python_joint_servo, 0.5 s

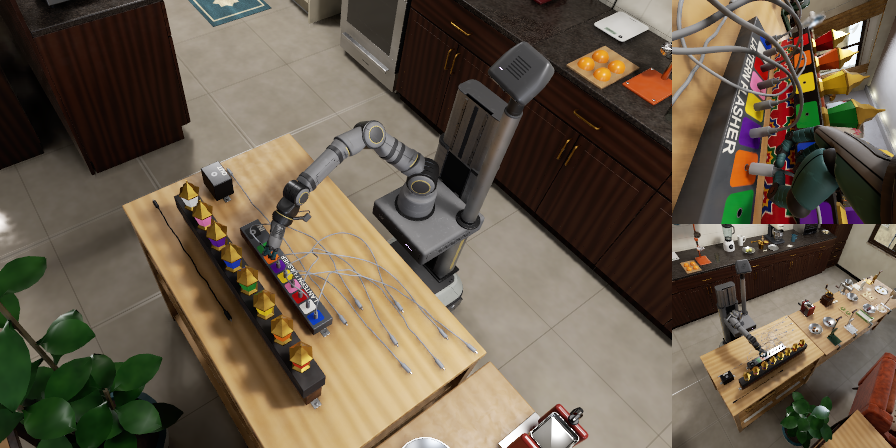R joints 49 47 61 79 -33 28 -49, 659 -46 76, 40 -26 -88, 66 75 8, 0, tips 14 29 91, 21 43 92, 5 36 58. Torso joints 416. Base. Camera 1064 779 1444, -38 -46 -80, -82 58 5
arm.servo_j([0.847, 0.826, 1.065, 1.380, -0.576, 0.494, -0.860])
arm.gripper.move(0.000)
arm.move_thumb(0.014, 0.029, 0.091)
arm.move_index(0.021, 0.043, 0.092)
arm.move_middle(0.005, 0.036, 0.058)
torso.move(0.416)
base.move(0.000, 0.000, 0.000)

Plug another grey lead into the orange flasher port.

arm.servo_j([0.903, 0.857, 1.123, 1.412, -0.561, 0.472, -0.922])
arm.move_thumb(0.016, 0.037, 0.087)
arm.move_index(0.017, 0.038, 0.088)
arm.move_middle(0.005, 0.036, 0.054)
